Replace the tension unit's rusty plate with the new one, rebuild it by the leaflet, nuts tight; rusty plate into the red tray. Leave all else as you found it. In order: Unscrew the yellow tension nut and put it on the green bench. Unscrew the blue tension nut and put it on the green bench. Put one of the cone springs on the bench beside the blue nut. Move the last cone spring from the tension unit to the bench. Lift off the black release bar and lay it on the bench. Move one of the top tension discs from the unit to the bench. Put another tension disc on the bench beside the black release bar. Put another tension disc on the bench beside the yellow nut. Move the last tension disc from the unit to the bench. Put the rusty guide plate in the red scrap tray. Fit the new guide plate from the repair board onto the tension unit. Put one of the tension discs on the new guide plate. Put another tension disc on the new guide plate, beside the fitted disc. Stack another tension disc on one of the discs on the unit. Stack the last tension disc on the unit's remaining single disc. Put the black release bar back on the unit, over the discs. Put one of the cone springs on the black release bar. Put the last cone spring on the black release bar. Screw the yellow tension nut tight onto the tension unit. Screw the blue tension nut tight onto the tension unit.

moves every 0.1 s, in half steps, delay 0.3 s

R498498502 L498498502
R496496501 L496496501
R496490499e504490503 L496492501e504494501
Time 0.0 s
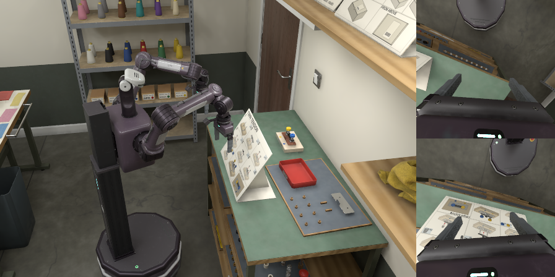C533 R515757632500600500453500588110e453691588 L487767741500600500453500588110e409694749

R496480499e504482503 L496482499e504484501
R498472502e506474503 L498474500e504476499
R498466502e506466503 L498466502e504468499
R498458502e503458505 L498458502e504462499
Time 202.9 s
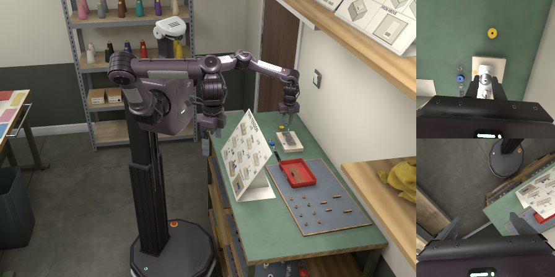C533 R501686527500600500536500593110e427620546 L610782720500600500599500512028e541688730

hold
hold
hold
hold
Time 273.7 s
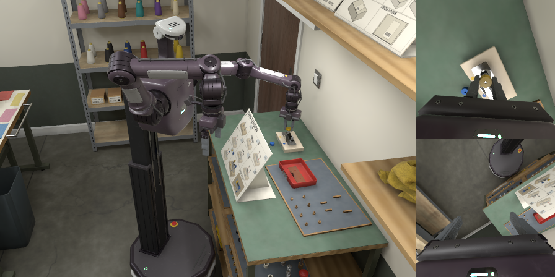C533 R501686528500600500536500593110e427620546 L612789718500600500580500440026e542695726

L496498498500548500500
L496498498500536500500
L496498498500532500500
L496498498500532500500
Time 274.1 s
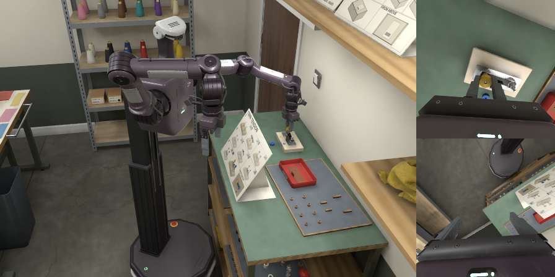C533 R501686528500600500536500593110e427620546 L612789718500600500533500405026e543693726

L496498498500538500500
L496498498500564500500
L496498498500590500500
L496498498500600500500
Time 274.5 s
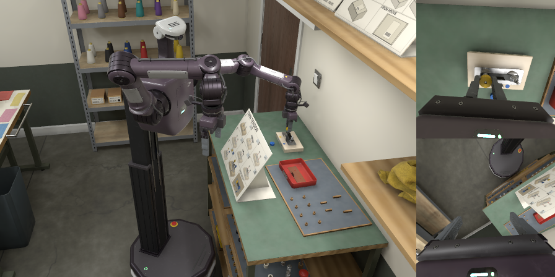C533 R501686528500600500536500593110e427620546 L612789718500600500503500400026e543692725

L496498498500598500500
L496498498500576500500
L496498498500492500500
hold
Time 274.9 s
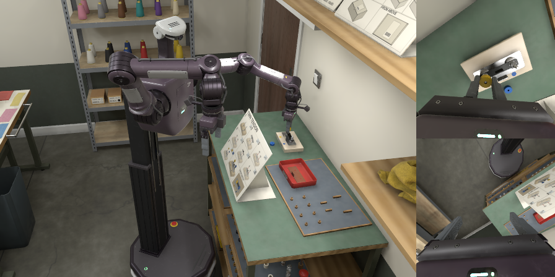C533 R501686528500600500536500593110e427620546 L612789718500600500441500419026e543689725

hold
hold
hold
L496498498500520500500
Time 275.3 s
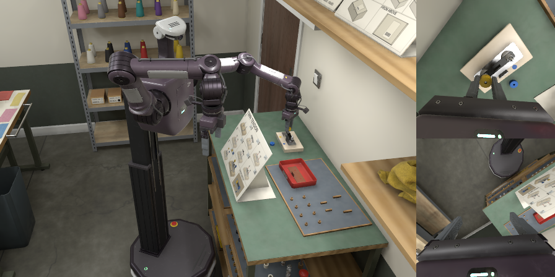C533 R501686528500600500536500593110e427620546 L612789718500600500436500423026e543689725

L496498498500540500510
L496498498500532500500
hold
hold
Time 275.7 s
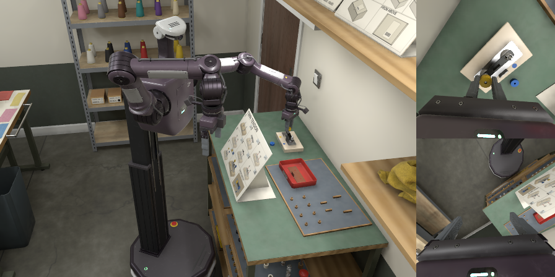C533 R501686528500600500536500593110e426620546 L612789718500600500429500429026e543689725

hold
hold
hold
hold
hold
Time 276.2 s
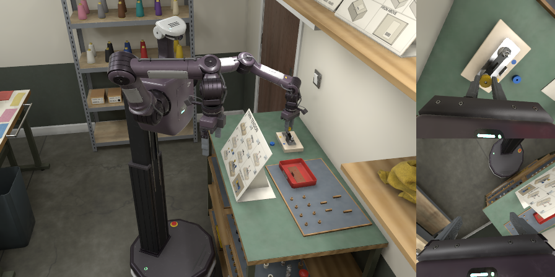C533 R501686528500600500536500593110e426620546 L612789718500600500423500436026e543689725

hold
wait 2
L497496503
hold
hold
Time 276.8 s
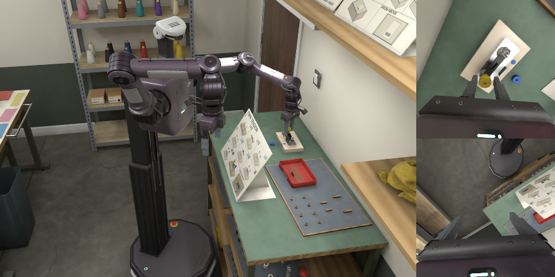C533 R501686528500600500536500593110e426620546 L612789718500600500423500437036e544689725

L497498500
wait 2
L497480500
L494462499500494500500
L488464495500460500500
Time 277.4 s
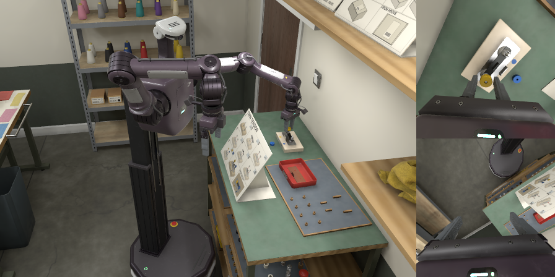C533 R501686528500600500536500593110e426620546 L612789718500600500423500437036e544689725

L478474489500422500500
L462484482500406500500
L448490475500402500500
L443494472500400500500
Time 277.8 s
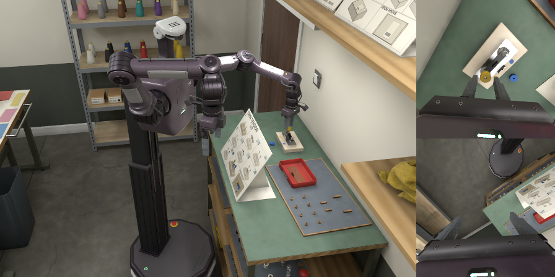C533 R501686528500600500536500593110e426620546 L611783718500600500432500427036e542686728

L444498473500400500500
L451502475500400500500e484504521
L455508477500400500500e489502515
L462514479500400500500
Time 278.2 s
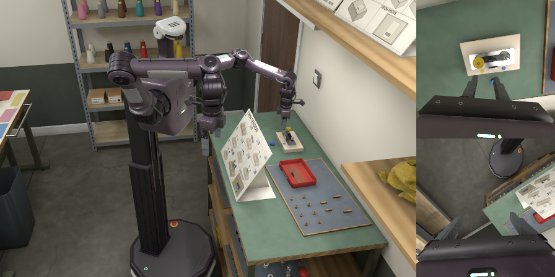C533 R501686528500600500536500593110e426620546 L602781713500600500498500400036e536687737

L468520483500400500500
L474528488500400500500
L480534491500402500500
L486538493499408498500
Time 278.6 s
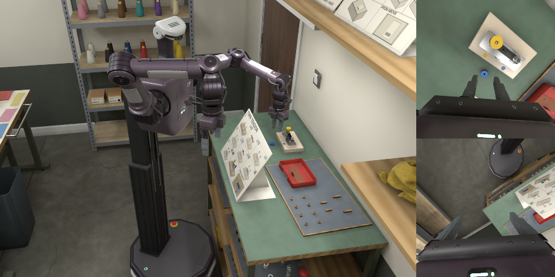C533 R501686528500600500536500593110e427620546 L591784708500600500575500433036e531689742

L492536496499420498500
L494528499500452500500
L497520500
hold
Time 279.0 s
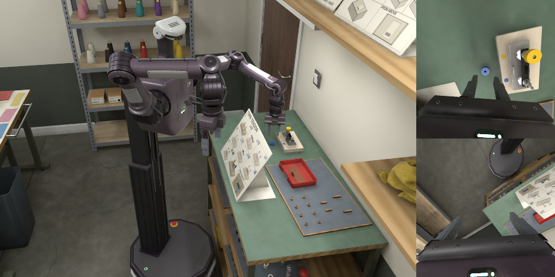C533 R501686528500600500536500593110e427620546 L588791706500600500600500491036e531692742

hold
hold
L497498500
hold
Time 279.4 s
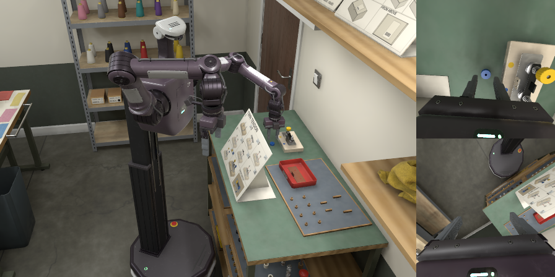C533 R501686528500600500536500593110e427620546 L588796706500600500599500513036e531694741

L499500498
hold
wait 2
L497516500
L497536500
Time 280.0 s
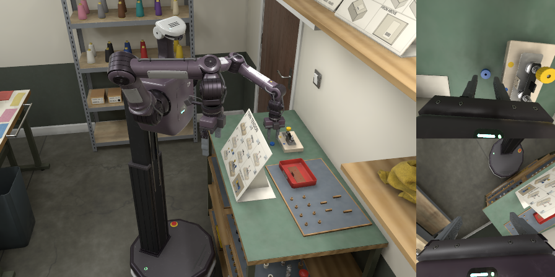C533 R501686528500600500536500593110e427620546 L588796706500600500599500512036e531695741

L497542500
L500536500e510512484
L497524500e510506487
L497512500
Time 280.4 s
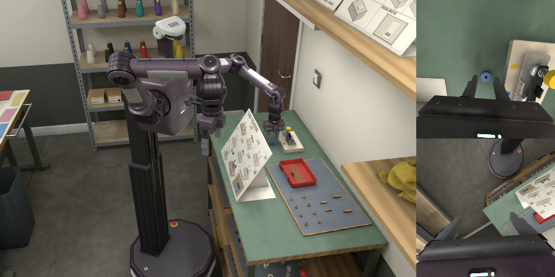C533 R501686528500600500536500593110e427620546 L588801706500600500599500512036e532696740

hold
hold
L497498500500500500485
hold
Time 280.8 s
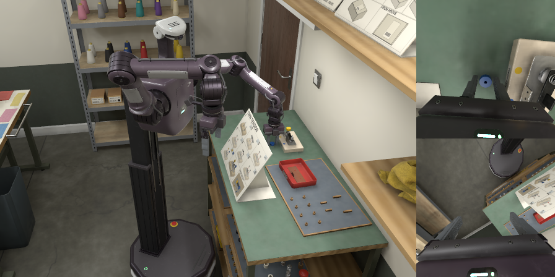C533 R501686528500600500536500593110e427620546 L588806706500600500599500512036e533698738

hold
hold
hold
hold
hold
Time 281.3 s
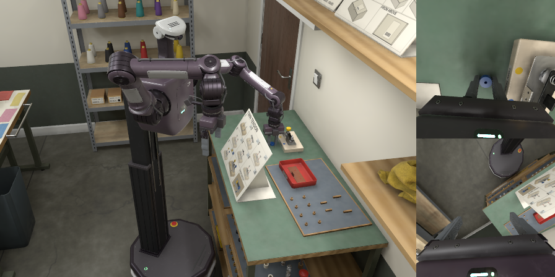C533 R501686528500600500536500593110e427620546 L588806706500600500599500512027e533698738

hold
L499476498
L499450498500492500500
L502430499500456500500
L504422499500418500500
L513426497500400500500
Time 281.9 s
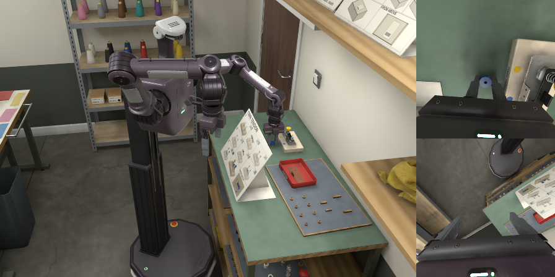C533 R501686528500600500536500593110e427620546 L588801705500600500599500515026e532696740

L522438495500398500500
L532452492500396500500e519496479
L541464490500396500500e532496466
L552478488500396500500
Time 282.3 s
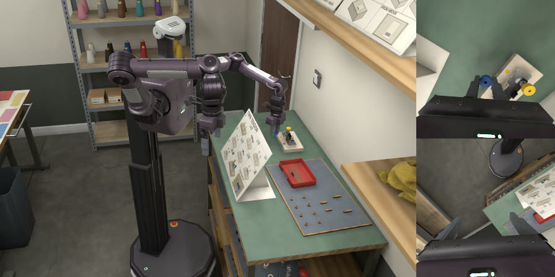C533 R501685528500600500536500593110e427620546 L591787705500600500573500568026e531694742

L563490485500398500500e544502438
L570500484500400500500e547504422
L570504484502406499500e544510412
L547508488502426499500e528512430
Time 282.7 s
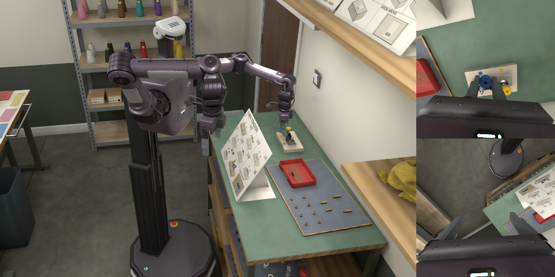C533 R501686528500600500536500593110e427620546 L601781703500600500503500600026e536693736

L519510495500448497500
L503510500499472498500
L496510501
hold
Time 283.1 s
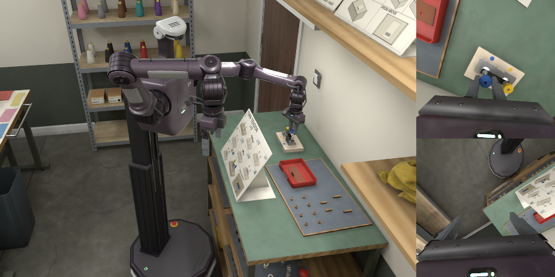C533 R501686527500600500536500593110e426620546 L614783700500600500440500580026e545695719

hold
hold
hold
L497498500
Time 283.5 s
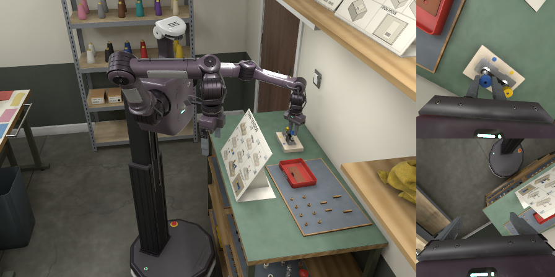C533 R501685528500600500536500593110e426620546 L614784700500600500437500578026e545696719

L496500501
L496502501
L496506501
L497508500
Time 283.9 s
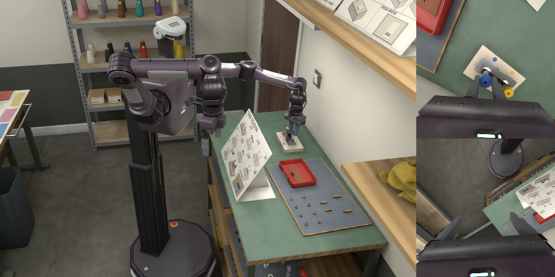C533 R501686528500600500536500593110e426620546 L615784700500600500437500578026e546696718

L497508500
L497512500
L497516500
L500498500
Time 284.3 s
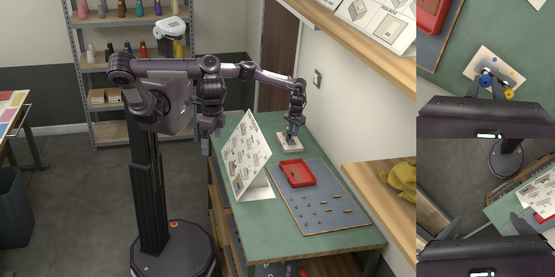C533 R500686528500600500536500593110e426620546 L614785700500600500437500578026e546697717

L500484500
hold
hold
hold
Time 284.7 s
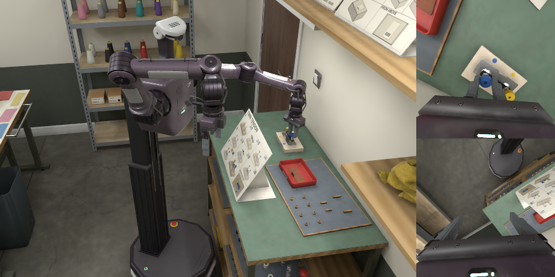C533 R501686528500600500536500593110e427620546 L614788700499600500437500578026e546698717

hold
hold
L497504500
L497508500
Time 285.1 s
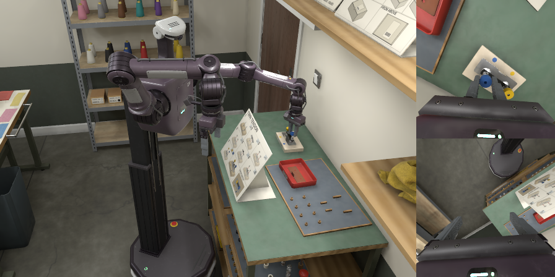C533 R500685528500600500536500593110e426620546 L614786700500600500437500578026e546697718

L498508501
L498504501
hold
hold
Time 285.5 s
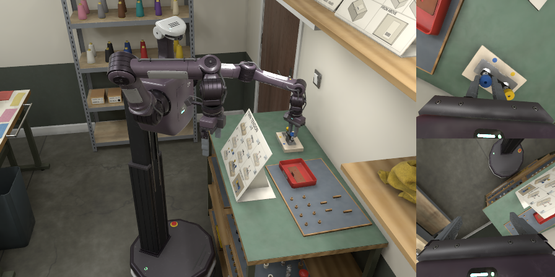C533 R501686528500600500536500593110e427620546 L614787700500600500437500578026e546697717

L499500498502548499500
L499498498502598499500
L500496500499614498500
L500496500499616498500
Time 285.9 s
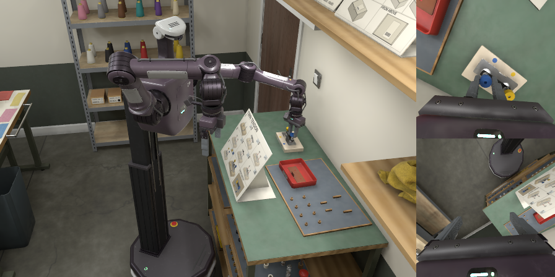C533 R501686528500600500536500593110e427620546 L614788700500600500441500581026e546698717

L500496500502618499500
L500496500500616500500e507480489
Re507498499 L500496500499616498500
L500496500499618498500
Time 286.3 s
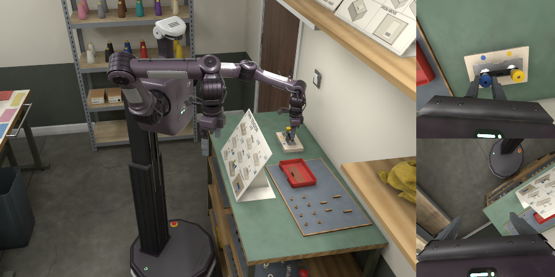C533 R501686528500600500536500593110e427620546 L614788700500600500534500594026e546695717

L500496500500616500500
L500496500502616499500
L500496500499616498500
L500494500499616498500
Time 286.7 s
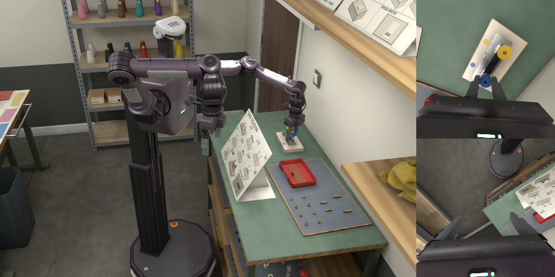C533 R501686528500600500536500593110e426620546 L614788700500600500594500534026e547690716

L500494500502616499500
L500494500502616499500
L500494500499616498500e504492492
L500494500499616498500e503500495
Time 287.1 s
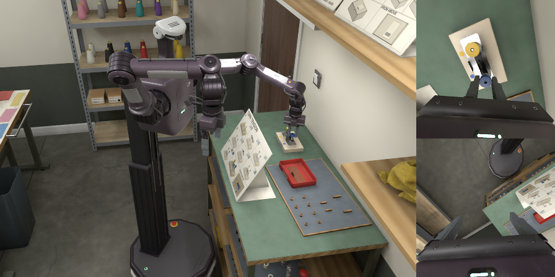C533 R501686528500600500536500593110e426620546 L614788700500600500586500449026e548687716

L500494500499616498500e501500494
L500494500499616498500e503502495
L500494500500616500500e502504490
L500494500499616498500
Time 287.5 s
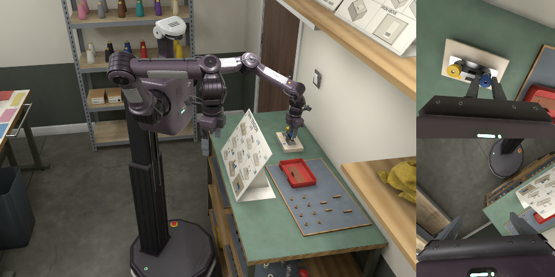C533 R501686528500600500536500593110e426620546 L614788700500600500514500401026e548685716

L500494500499616498500e503500495
L500494500500616500500e502508490
L500494500500614500500
L500494500500606500510e504500489
